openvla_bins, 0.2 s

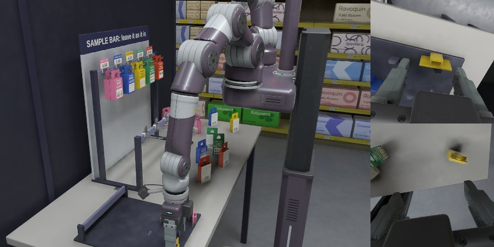R 236 -193 1687, -1 94 35, 36 -32 88, 94. L -27 313 931, -1 94 35, -30 33 -89, 69. Base. Camera 1480, 1 -94 -35

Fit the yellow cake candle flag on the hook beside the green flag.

128 128 128 128 128 128 255 127 137 127 128 130 127 162 128 128 128
